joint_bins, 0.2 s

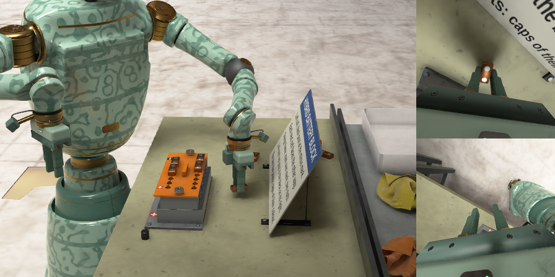R joints 94 67 -84 112 124 -111 -11, 460 -336 217, -1 0 -100, -100 -3 1, 31. L joints 68 30 -73 80 94 -100 -32, 544 183 35, 0 -1 -100, 94 -35 1, 21. Torso joints 259. Base. Camera 1807 -942 875, -72 58 -38, 63 78 -2

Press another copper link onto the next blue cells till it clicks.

128 128 128 128 128 128 128 72 144 126 124 145 147 109 196 1 128 128 128 128
